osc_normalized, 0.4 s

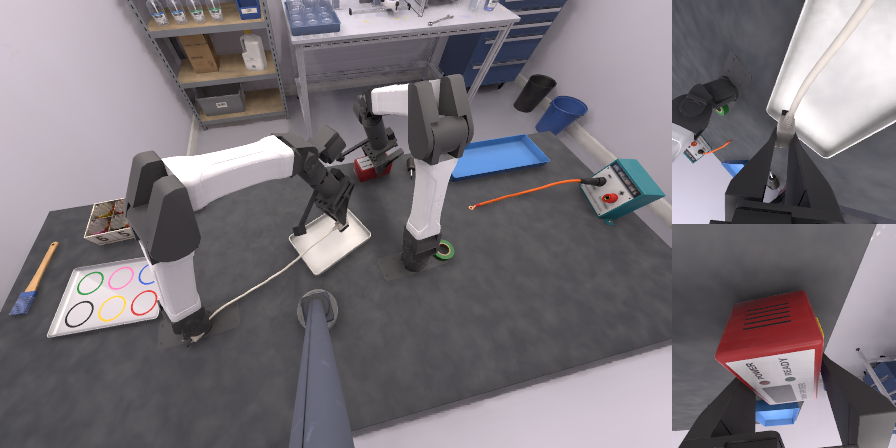R 416 -311 31, 2 -40 -92, 100 9 -1, 75. L 198 -118 93, -22 -51 -83, 75 46 -48, 18. Camera -97 -19 628, 47 -14 -87, -28 -96 0

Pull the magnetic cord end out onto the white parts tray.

[-0.049, 0.103, 0.293, 0.000, -0.007, 0.002, -1.00, 0.112, 0.025, -0.246, -0.003, -0.026, -0.076, 0.57]
